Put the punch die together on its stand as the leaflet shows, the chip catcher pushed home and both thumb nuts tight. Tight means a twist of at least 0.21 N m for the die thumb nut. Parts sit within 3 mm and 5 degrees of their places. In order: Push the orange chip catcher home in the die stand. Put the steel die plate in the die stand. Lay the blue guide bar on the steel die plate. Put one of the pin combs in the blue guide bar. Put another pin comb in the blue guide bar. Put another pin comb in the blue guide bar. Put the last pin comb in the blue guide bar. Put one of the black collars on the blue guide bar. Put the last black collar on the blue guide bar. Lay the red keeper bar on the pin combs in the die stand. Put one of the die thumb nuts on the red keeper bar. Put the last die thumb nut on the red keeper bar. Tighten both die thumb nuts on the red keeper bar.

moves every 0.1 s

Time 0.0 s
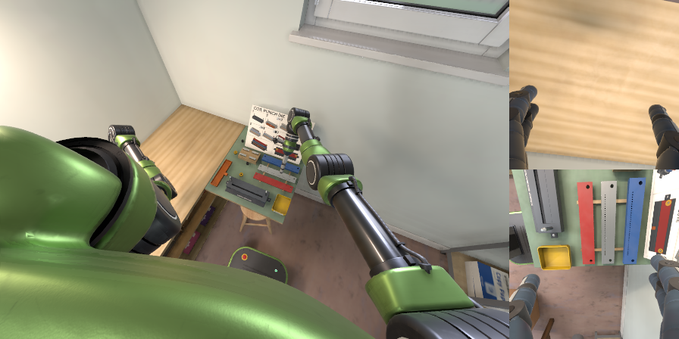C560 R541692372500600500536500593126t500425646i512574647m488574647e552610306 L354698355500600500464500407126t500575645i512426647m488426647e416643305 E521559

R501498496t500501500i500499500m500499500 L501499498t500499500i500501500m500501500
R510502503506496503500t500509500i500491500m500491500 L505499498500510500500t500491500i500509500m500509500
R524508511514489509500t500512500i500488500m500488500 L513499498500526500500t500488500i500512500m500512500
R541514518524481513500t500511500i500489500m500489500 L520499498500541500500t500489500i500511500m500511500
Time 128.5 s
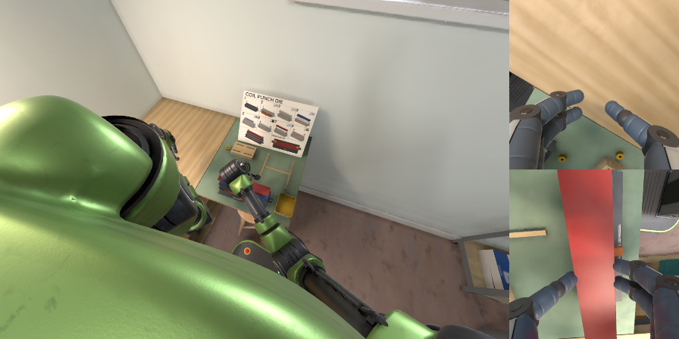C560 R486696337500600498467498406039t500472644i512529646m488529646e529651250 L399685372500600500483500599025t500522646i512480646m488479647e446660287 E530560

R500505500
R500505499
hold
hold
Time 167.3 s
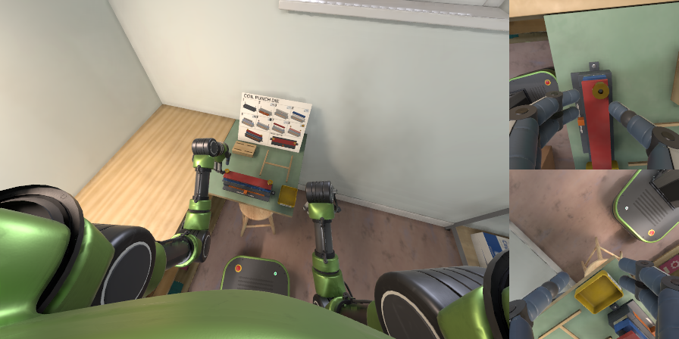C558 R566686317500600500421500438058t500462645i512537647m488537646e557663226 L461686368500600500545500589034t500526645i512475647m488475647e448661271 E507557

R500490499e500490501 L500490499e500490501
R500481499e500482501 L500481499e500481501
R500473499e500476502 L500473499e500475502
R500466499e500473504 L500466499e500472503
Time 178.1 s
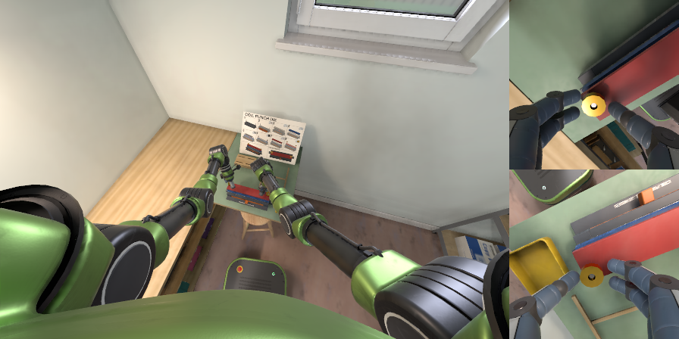C558 R520734353499600501412498548033t500474645i512524647m488525646e535644288 L462734369499600501561502421032t500525645i512476646m488476647e450646303 E507557

R502499497500421498500 L502498498500422498500
R502499498501421498500 L502498499500421498500
R502499498501421498500 L502498499501421498500
R502499499501421499500 L502498500501421499500
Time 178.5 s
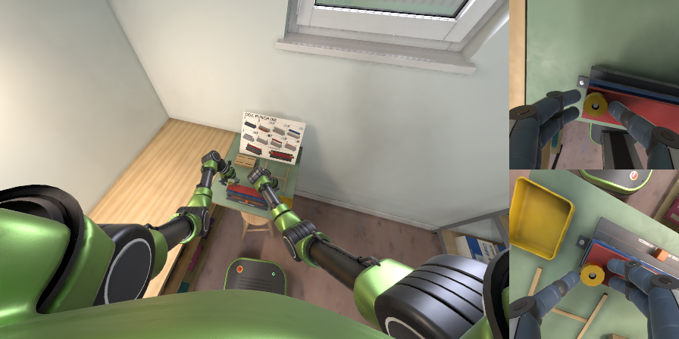C558 R520734353499600499406499465033t500474645i512524647m488525646e538653273 L462734370498600499600502494033t500525645i512476646m488475647e447654289 E507557

R502499498501421499500 L502498499501422499500
R502499499502422500500 L502498500502423499500
R502499499502426500500 L502498500502427499500
R501499500503431500500 L501498501503431499500
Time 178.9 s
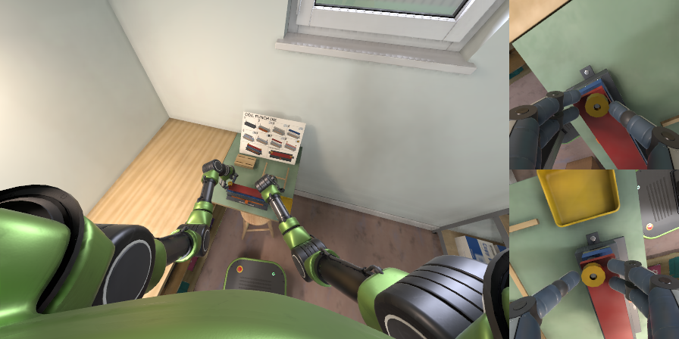C558 R520734353500600498464498407033t500474645i512524647m488525646e545659261 L462734370499600497572503570033t500526645i512476646m488475647e447660275 E507557

R501499500503440501500 L501499501503441500500
R501500501503451501500 L501500501503451500500
R500500501502468501500 L502500501503468500500
L502500500502482500500
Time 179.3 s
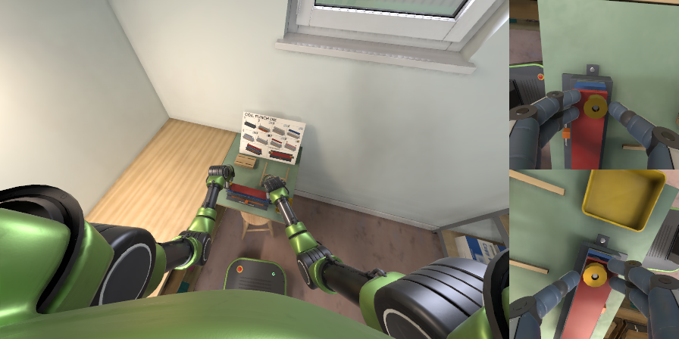C558 R520734353500600500514500401033t500474645i512524647m488525646e549661256 L462734370500600499529501596033t500526645i512476646m488475647e449661269 E507557

R500500500501493500500 L501499500
hold
hold
R501499498
hold
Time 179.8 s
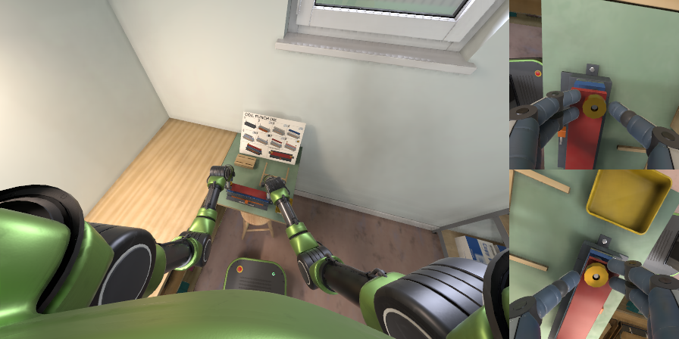C558 R520734353500600500518500402033t500474645i512524647m488525646e549661255 L463734370500600500525500597033t500526645i512476646m488475647e449661269 E507557

hold
R500499499500502500500t500503500i500496500m500498500 L500499499500502500500t500497501i500502501m500504500
R500499499500505500500t500510500i500495500m500490500 L500499499500506500500t500490501i500509501m500505500
R500499499500515500500t500504500i500495500 L500500499500515499500t500495500i500504500m500505500
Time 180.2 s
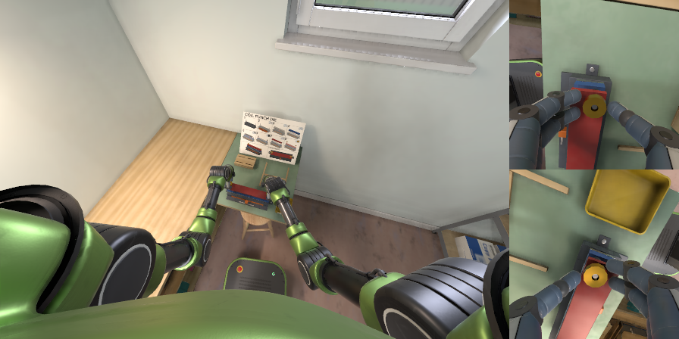C558 R520734353500600500516500401027t500477645i512522647m488522646e549661255 L462734370499600500527500596028t500523646i512478647m488478647e449661269 E507557

R500500499500526500500t500504500i500495500m500496500 L500500499500527499500t500494500i500506500m500505500
R500500499500542500500t500501500i500498500 L500500498500542500500t500500499i500504500m500505500
R501499499500555500500t500509497i500494498m500495498 L500499498500555500500t500494498i500503499m500503499
R501499499500565500500t500515494i500491496m500490496 L501499498500565500500t500486495i500508497m500507497
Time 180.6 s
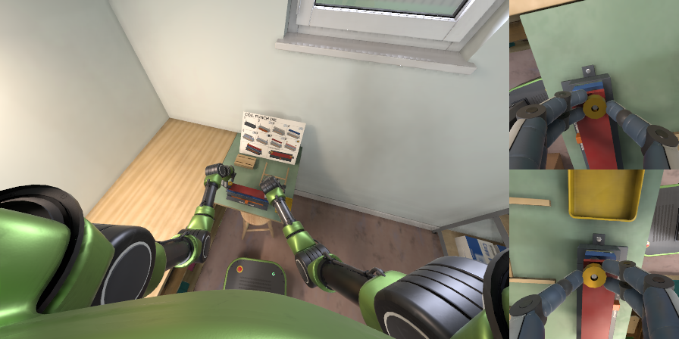C558 R520734353499600499478499402021t500480645i512518647m488517646e547660257 L462734370499600499561501579021t500522646i512484647m488483647e448661271 E507557

R501499499501572499500t500521491i500486495m500486495 L501499499500571499500t500478491i500513495m500512495
R501498499501575499500t500522490i500485494m500487495 L501499498500574498500t500478491i500512495
R501498498501576499500t500523489i500484493m500485494 L501498497500575498500i500512495m500511496
R500498498501576499500t500523489i500483493 L500498497500575498500t500481492
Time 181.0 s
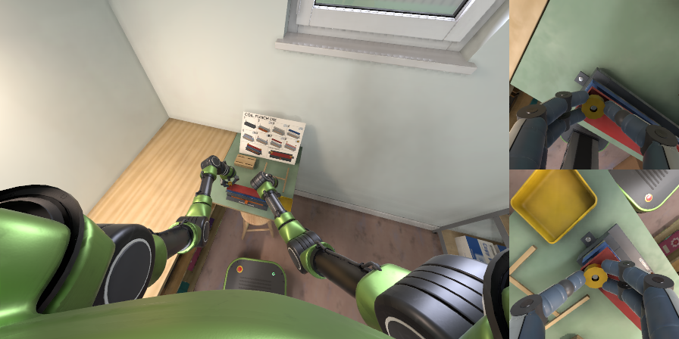C558 R520735353499600500415499447016t500483644i512517646m488515645e541656267 L462734370498600500599501513017t500519645i512485646m488484646e446657283 E507557

R500498498500576499500 L500498497499576499500
R500498498499577499500m500484494 L500498497499576499500i500513495
R499498498499577499500t500523489 L500498497498576500500
R499498498498577499500 L499498497498575500500
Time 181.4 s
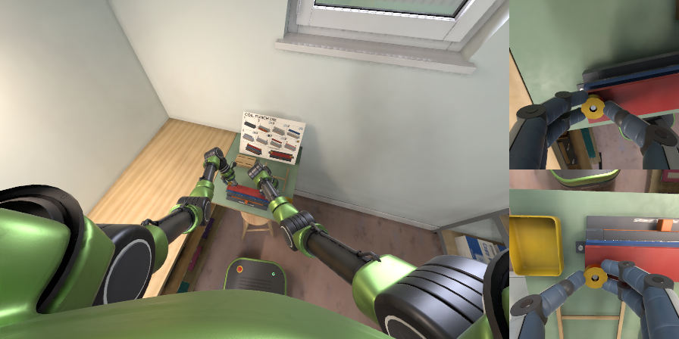C558 R520735353499600502404499528016t500483644i512517646m488515645e535648282 L462735370499600502577502436017t500518645i512485646m488484646e447649298 E507557

R499498498498576500500 L499498497498575500500
R499497498499576500500 L499498497498575500500
R498498498499576501500 L499498497498575500500
R498498498499577501500 L499498497499576500500
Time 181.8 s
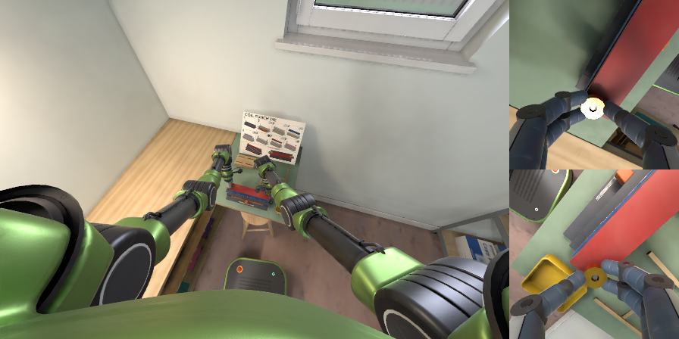C558 R520735352501600501456499590016t500483644i512516645m488515645e536640294 L462735370500600501505501400016t500518645i512485646m488484646e453642308 E507557

R498498499499577501500 L499498497499576501500i500515494m500512495
R498498499500577502500 L499498497499576501500
R498498499500577502500 L499498498499575501500
R498498500500577502500 L499498498500575501500
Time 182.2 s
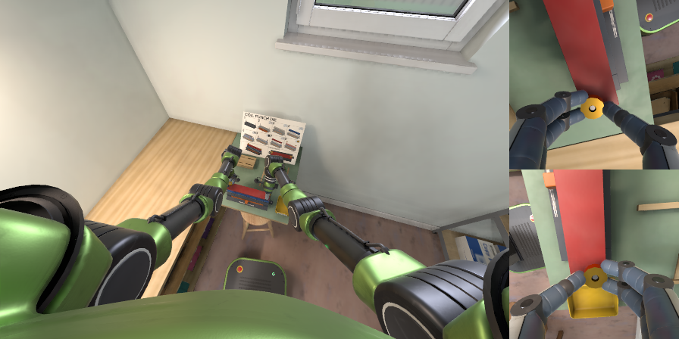C558 R520735352502600500537499593016t500483644i512516646m488515645e543644290 L462735369501600500430501429016t500517645i512484646m488484646e458645303 E507557

R498498500500577502500 L499498498500575501500
R498498500501577502500 L499498498501576501500
R499498500501576502500 L499498498501575501500
R499498500501568502500 L499498498501567502500
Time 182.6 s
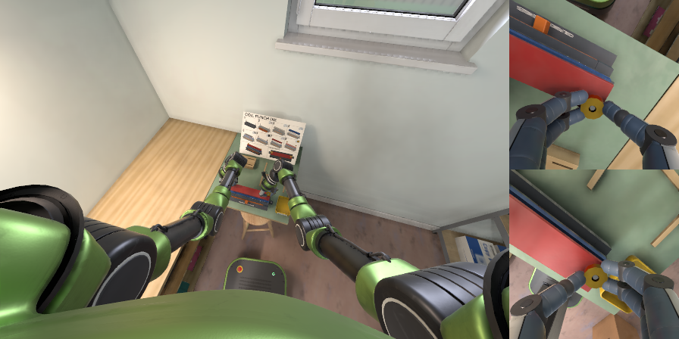C558 R520735352502600499593498535016t500483644i512516646m488515645e549653277 L462735370502600499400502503016t500517645i512485646m488483646e457653289 E507557

R499498500501556502500 L500498498501555502500
R499498500501537502500 L500498498501537501500
hold
Rt500518493i500487496m500487495
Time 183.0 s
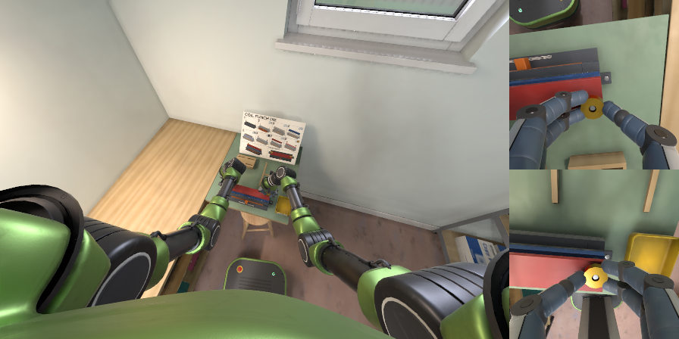C558 R519735352500600499599499487016t500483644i512517646m488515645e550657268 L462734370500600499413500550016t500517645i512485646m488483646e455657280 E507557

R500498499501503501500t500515494i500489496m500489496 L500498498501503500500
Rt500516494i500488496
R500498499t500518492i500486494m500486494
Rt500514495i500490496m500490496 Lt500485494i500513495m500512496
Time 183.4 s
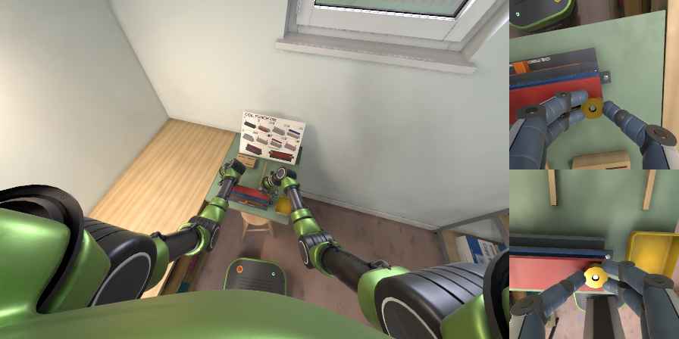C558 R519735352500600499599500484016t500483644i512517646m488515645e550657267 L462734370499600500415500552016t500517645i512485646m488483646e455658279 E507557

R500498499501495500500t500506498i500496499m500496499 L500498497500495499500t500494498i500506498m500505498
R500497499501489500500t500499500i500501500m500501500 L500498497500488499500t500501500i500499500m500499500
R500497499500470500500t500498500i500502500m500502500 L500497497500469499500t500502500i500498500m500498500
R500497499500450500500t500497500i500503500m500503500 L500497497501450499500t500503500i500497500m500497500
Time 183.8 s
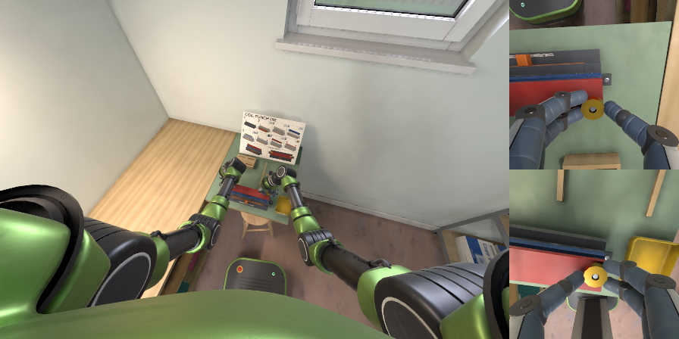C558 R520734353500600500600500502021t500480645i512519646m488518646e550657269 L462734370500600499407500536021t500520645i512483646m488481646e456657282 E507557

R500497499500434500500t500497500i500503500m500504500 L500497498501434500500t500503500i500496500m500497500
R500498499500426500500t500497500i500503500 L500498499500426500500t500505500i500493500m500495500
R500499498499422500500t500497500 L500498500499423500500t500504500
R500498497498421500500t500499500i500502500m500502500 L500498500499422500500
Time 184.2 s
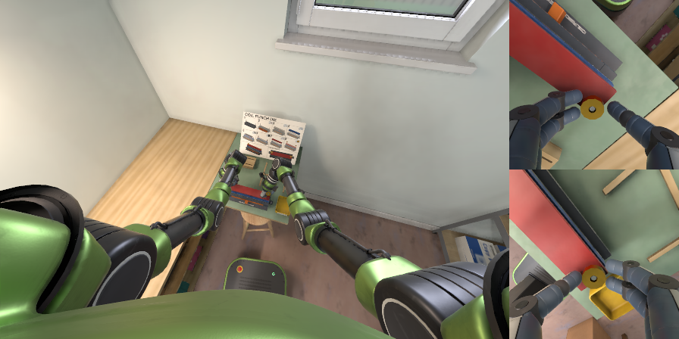C558 R520734353501600502568498573028t500477645i512522646m488521646e547650283 L462734369501600501409501459031t500525645i512477646m488476646e458650294 E507557

R500498496498421500500t500499500i500502500m500503500 L500497498499422501500
R499497496498421499500t500499500 L500497497499422501500
R500497496498422499500 L500497497499422500500
R501497496498421499500 L500497497499421499500
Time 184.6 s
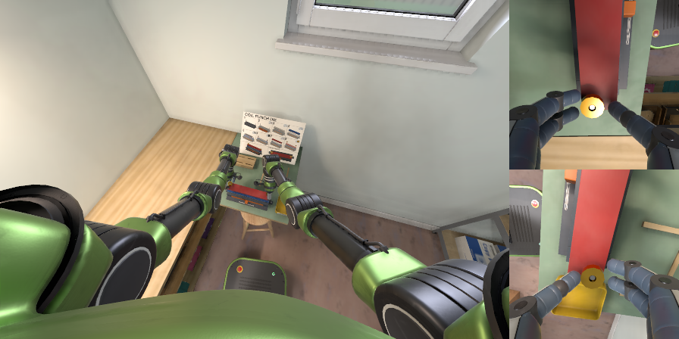C558 R520734353500600501490499599031t500476645i512524646m488523646e540641293 L462734369499600501470501405033t500525645i512476646m488475646e456643306 E507557

R501498496499421499500 L500497498499421499500
R501498497499421499500t500499500 L501498498499421499500
R501498497500422498500 L501498499499422499500
R502498498500422498500i500501500 L502498498500422498500
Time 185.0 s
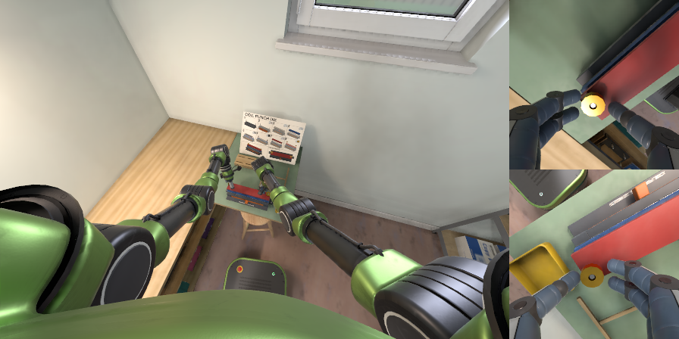C558 R520734353499600500418499557032t500475645i512524646m488524646e535643289 L462734369498600500552501415033t500525645i512476646m488475646e451645304 E507557

R502499498501421498500t500500501m500501501 L502498499500421498500
R502499498501421498500t500500501 L502498499501421498500
R502499498501421499500 L502498499501421498500
R502498499501421499500 L502498499501421499500
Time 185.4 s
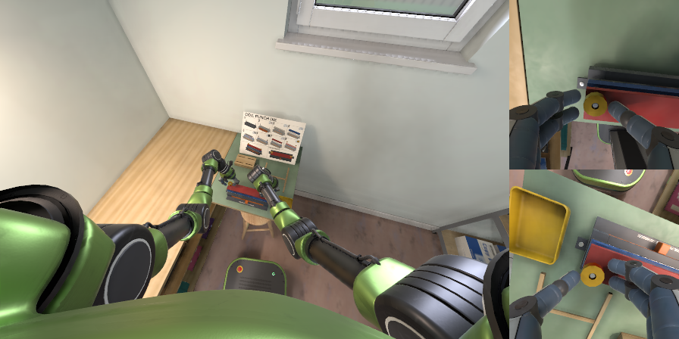C558 R520734353499600499403498475033t500475646i512525646m488525647e538652275 L462734369498600499599502483033t500525645i512476646m488475646e447653291 E507557

R502499499501421499500 L502498500501421499500
R501499499502421499500 L502498500502421499500
R501499499502424500500 L502497501502424499500
R501498500503427501500 L502497501503427499500
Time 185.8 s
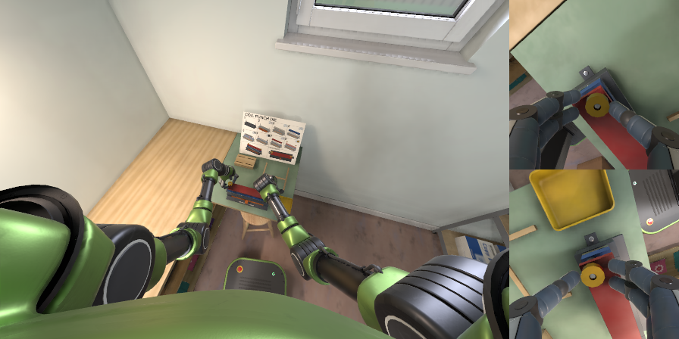C558 R520734353500600497455498411033t500475646i512525646m488525647e544659262 L462734370499600497578503563033t500526645i512476646m488475646e447659277 E507557

R501499501503435501500 L502498501503435499500
R500500501503445501500 L502499501503445500500
R500500501503460501500 L502499502503460500500
R500500501502476501500
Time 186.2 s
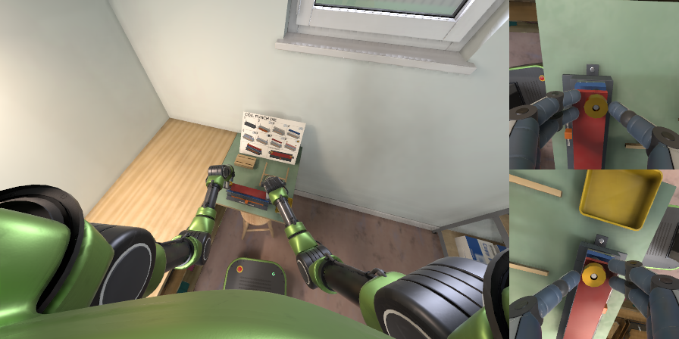C558 R520734353500600499512499401033t500475646i512525646m488525647e549661256 L462734370500600499531501595033t500526645i512476646m488475646e448661270 E507557

L501499500502489500500
hold
hold
L500499499
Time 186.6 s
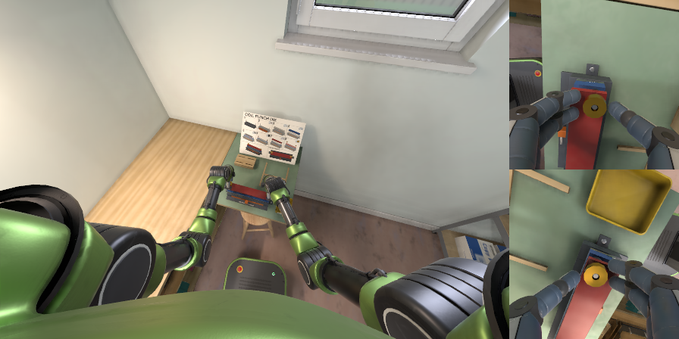C558 R520734353500600500518500402033t500475646i512525646m488525647e549661255 L463734370500600500525500597033t500526645i512476646m488475646e449661269 E507557

hold
R501499499500501500500t500506500i500492501m500494500 L500499499500501500500t500492500i500507500m500507500
R501499499500503500500i500490501 L500499500500503500500t500497499i500501500m500501500
R501499499500510500500t500506500i500495500m500494500 L500499499500510500500t500488496i500509498m500509498
R500499499500521500500t500505500i500495500m500494500 L500499499500520500500t500501500i500504500m500504500
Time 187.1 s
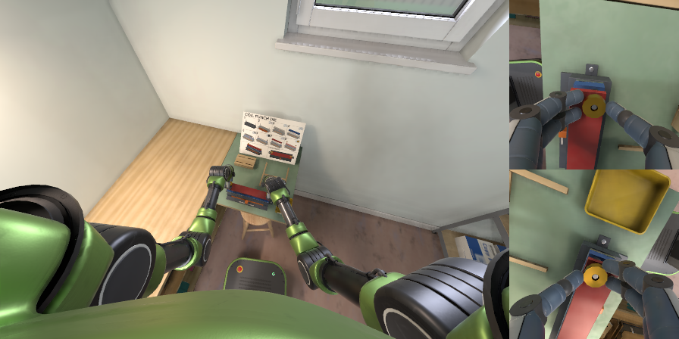C558 R520734353500600500515500401022t500480646i512518647m488520647e549661255 L463734370500600500528500596025t500521644i512480646m488479646e449661269 E507557

R500499499500535500500t500508497i500493497m500494498 L500499498500534500500i500503501
R500499499500549500500t500514494i500488496m500489496 L500499498500549500500i500497501m500502501
R500499499500560500500t500513494i500490496m500491496 L501499498500560499500t500498500i500501500m500501500
R500498499501569499500t500515494i500489496m500491497 L501499499500568499500t500485495i500510497m500509497
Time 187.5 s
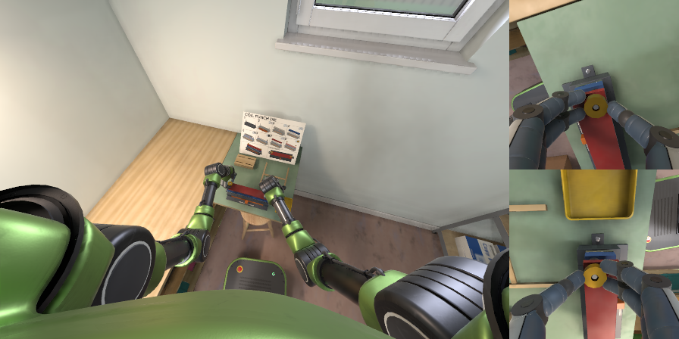C558 R520734353499600499469499405017t500482645i512516646m488516646e547660258 L462734370499600499567502574024t500523645i512481646m488483646e447660272 E507557

R500498499501573499500t500516494i500489496m500491497 L501499500500573498500t500474489i500519493m500517493
R500498499501576498500t500518493i500487495m500489496 L501499499500575498500t500471485i500521490m500519491
R500498499500577499500 L500498499500576498500t500474487
R500498498500577499500 L500498499500576498500t500474487i500522490m500518492
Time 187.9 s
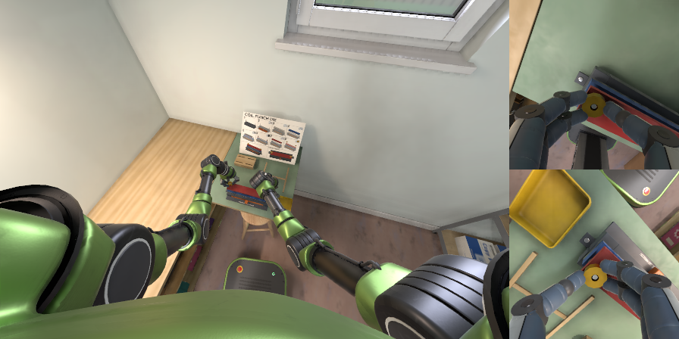C558 R520735353499600500410499456016t500482645i512515646m488516646e540655269 L462735370499600500600501503016t500518644i512484646m488487644e446656285 E507557

R500498498499576499500t500517493 L500497499500576499500i500523490
R500498498499576499500 L500497499499575499500
R500498498499576499500 L501498498499575500500
R500498498499577499500 L501497498498576500500
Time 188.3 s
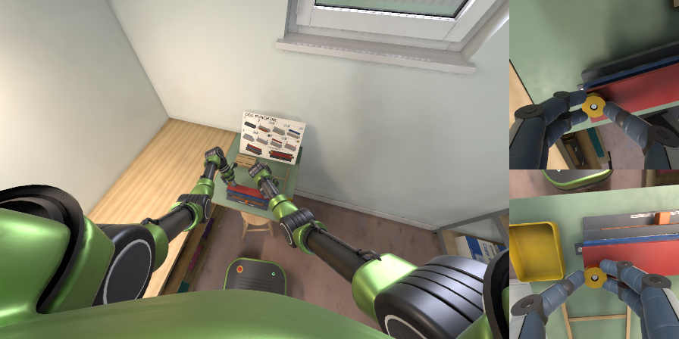C558 R520735353499600501407499537016t500482645i512515646m488516646e536647284 L462735370500600501570501429016t500518644i512484646m488487644e448648300 E507557

R499498498498577500500 L501498498499576501500
R499498498498577501500 L501498498499576501500
R499498498499576501500 L501498497499576501500
R499498498499576501500 L501498497499576501500
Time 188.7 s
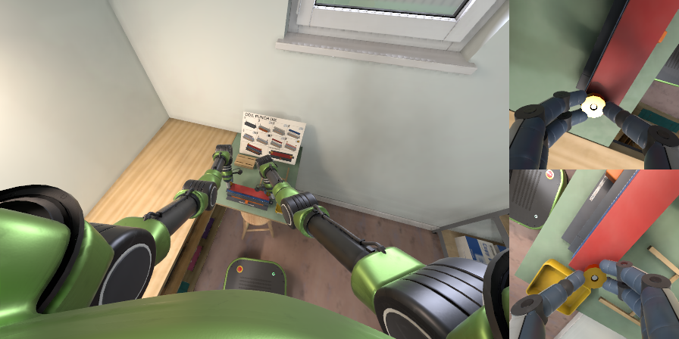C558 R520735352501600501466499594016t500482645i512515646m488515646e537640294 L462735370501600502495502400016t500518643i512483646m488487645e454642308 E507557

R499498499499577501500 L501498497499576502500
R499498499500577502500 L500498497499576502500
R499498499500577502500 L500498497500577502500
R499498499500577502500 L500498496500577502500t500475488i500524489
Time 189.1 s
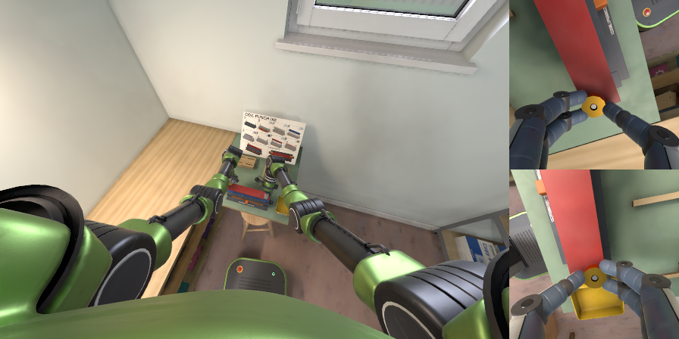C558 R520735352502600500546499589016t500482645i512515646m488515646e544645289 L462735370502600501423502436016t500518643i512483646m488486645e458646302 E507557

R499498499500577502500 L500498496500577502500
R499498499501577502500 L500498496501576503500
R499498499501572502500 L499498496501572503500
R499498499501562502500 L499498496501562503500
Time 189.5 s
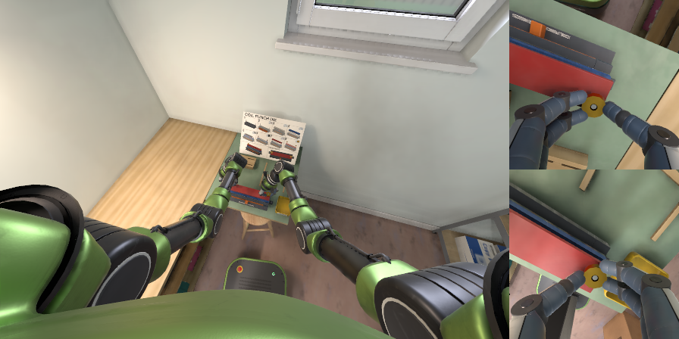C558 R520735352502600499597498526016t500482645i512515646m488516646e549654274 L462735370502600499401502512016t500518644i512483646m488487645e457654287 E507557

R499498499501547502500 L499498496501547502500
R499498499501528502500 L498498496501529502500
R499498499501514501500
L498498497
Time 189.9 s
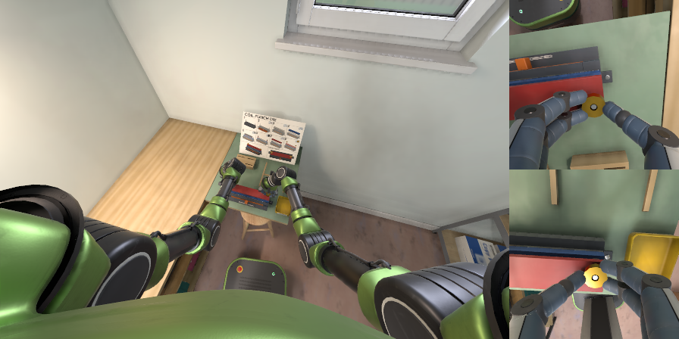C558 R519735352500600499599500486016t500482645i512515646m488516646e550657267 L462735370500600499414501551016t500518644i512483646m488487645e455657280 E507557

hold
hold
hold
R500498499501494500500t500510497i500492498m500493498 L498498496501494500500t500484494i500515494m500511496
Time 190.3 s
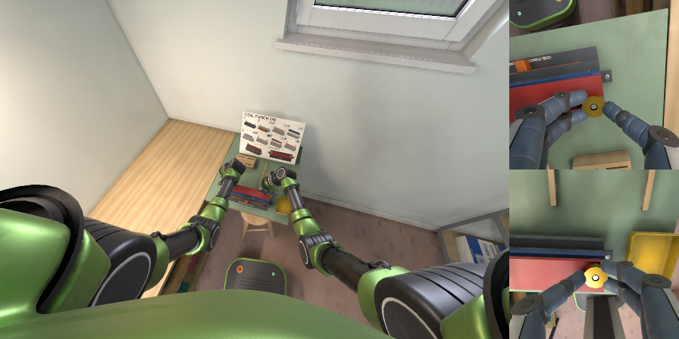C558 R519735352500600499599500484016t500483645i512515646m488516646e550657266 L462735370500600499414501552016t500518644i512483646m488487645e455657279 E507557

R500497499501485500500t500502500i500499500m500499500 L498497496501485500500t500497499i500503499m500502499
R500497498500466500500t500499500i500501500m500501500 L498497496501466500500t500501500i500499500m500499500
R500497498500446500500t500498500i500502500m500502500 L498497496500447501500t500502500i500497500m500498500
R500497498500432500500t500497499i500503499m500504499 L498497497500432501500t500502500i500496500m500497500
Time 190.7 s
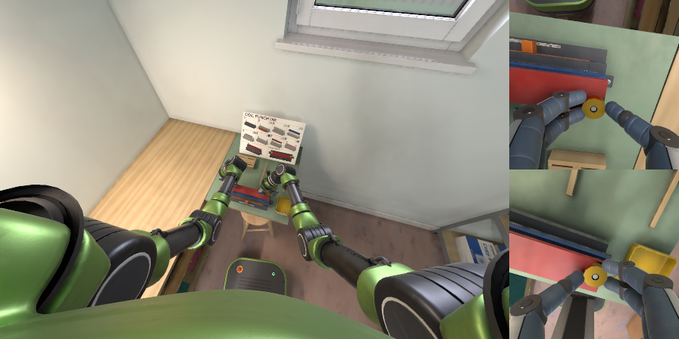C558 R520734353501600500597499523021t500480645i512518647m488519647e550655272 L462734370501600500401501516022t500521644i512482646m488482646e456656285 E507557

R500497499499425500500t500495499i500506499m500506499 L499497498500425501500
R500498498499422500500t500494500i500506500m500506500 L499497500499423501500
R500498498498421500500 L499498500499422501500t500499500m500502499
R500498497498421500500t500498501m500502501 L498497499499422501500m500502499
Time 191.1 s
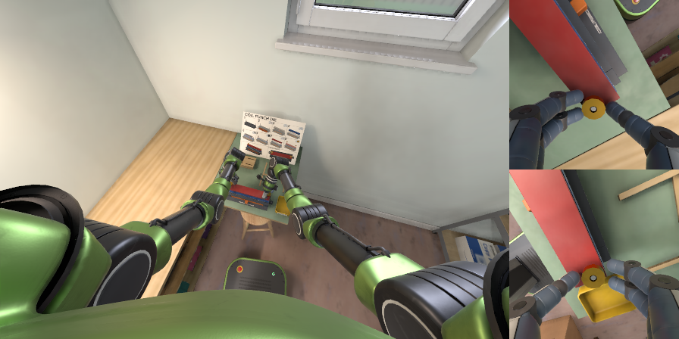C558 R520734353500600502548498588033t500474645i512524647m488524646e545647287 L463734369501600501422502437025t500522644i512479646m488481645e458648299 E507557

R500497496498421500500 L498497498499422501500t500499499
R500497496498421499500 L499497497499422501500
R501497496498421499500 L499497497499422500500
R501498496499421498500 L500497497499422500500
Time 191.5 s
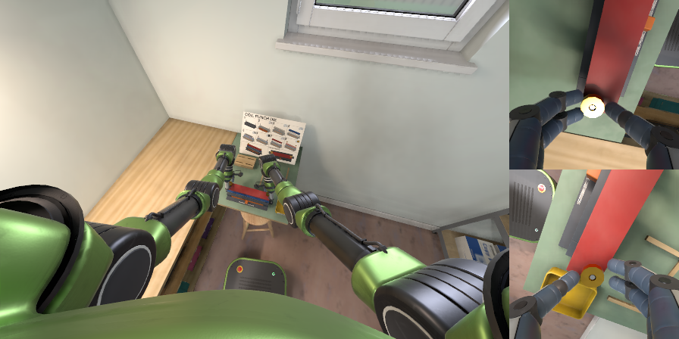C558 R520734353499600501464499593033t500474646i512524647m488525647e538640294 L463734369500600501496501400024t500521643i512479646m488481645e455642307 E507557

R501498497499421498500 L500498498499422499500
R502498497500421498500 L501498498499422499500
R502498498500421498500 L501499499499422499500i500499500m500499500
R502498498500421498500 L501498499500422499500t500501501i500498500m500497500
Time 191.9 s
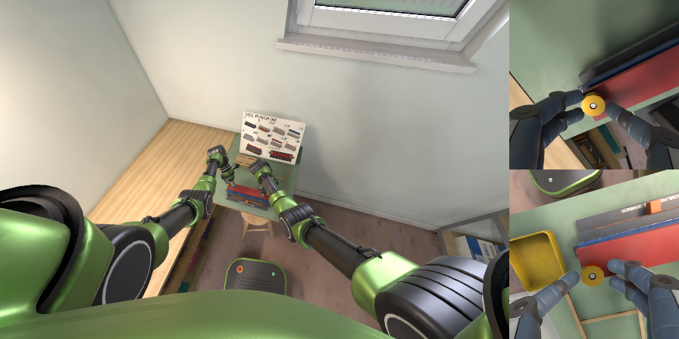C558 R520734353499600500406499534033t500474646i512524647m488525647e535646285 L463734369499600500572501431024t500521643i512479646m488481645e449647301 E507557

R502499498501421499500 L501498499500422499500
R502499499501421499500 L501498499501422499500t500502501i500498500m500497501
R502499499501422499500 L501498499501421499500t500502501m500497501
R502498499502421499500 L501499500501421499500t500502501
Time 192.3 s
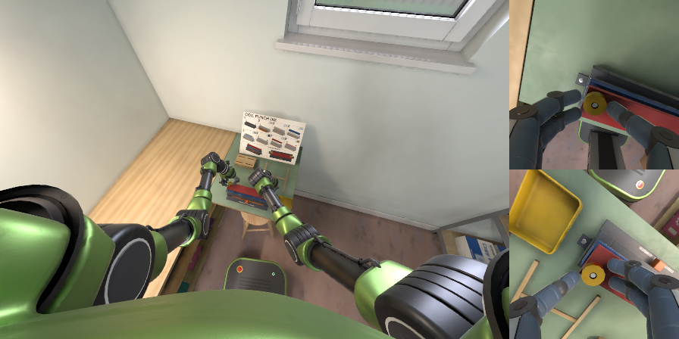C558 R520734353499600498413498451033t500474646i512524647m488525647e540655271 L463734370499600499600501509029t500523645i512477646m488478646e446655287 E507557

R501499499502422499500 L501499500502422500500
R501499499502424500500 L501499500502425500500t500501500
R501499500502428501500 L501498501503428500500t500501500m500499500
R501499501503437501500 L501498502503437500500
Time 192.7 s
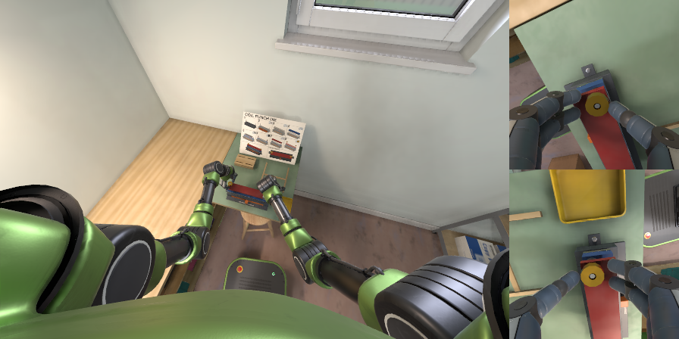C558 R520734353500600497477497403033t500474646i512524647m488525647e546660259 L462734370500600497561502579032t500525645i512476646m488477646e447660273 E507557

R501499501503447501500 L501499502503447500500
R500499502503463501500 L501499502503464500500
hold
L500499500501491501500i500499500
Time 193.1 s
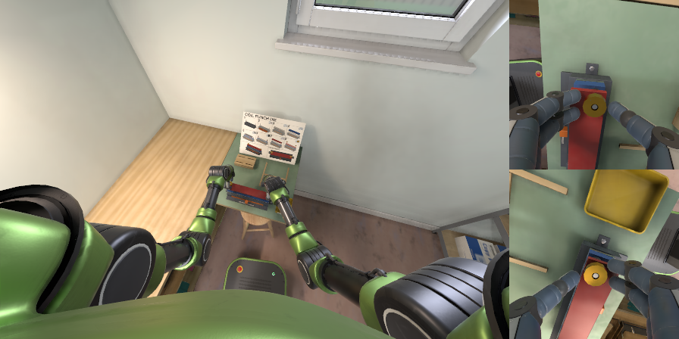C558 R520734353500600500516500401033t500474646i512524647m488525647e549661256 L463734370501600500527500596032t500525645i512476646m488476646e449661269 E507557

hold
L500499499
hold
hold
R500500498500502500500t500502500i500498500m500498500 L501499499501502500500t500499500i500501500
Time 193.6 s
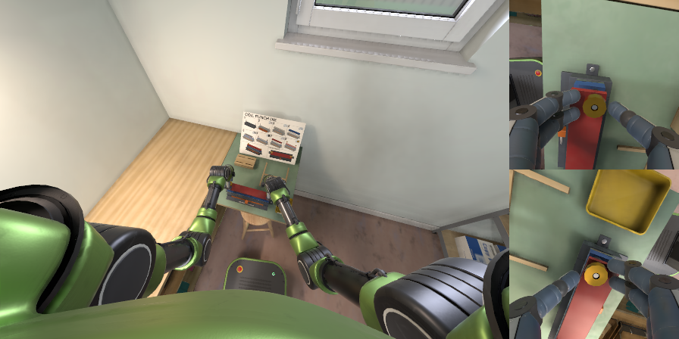C558 R520734353500600500517500402033t500474646i512524647m488525647e549661255 L463734370500600500525500597032t500525645i512475646m488476646e449661269 E507557

R500500498500505500500t500505500i500495500m500495500 L500499499501506500500t500496500i500509500m500509500
R501500498500515500500t500505500m500495500 L500499499500515500500
R501500498500526500500t500505500i500495500m500495500 L500499499500527500500t500496500i500504500m500504500
R501499499500542500500t500505500i500495500m500495500 L500500499500542500500t500501500i500504500m500503500
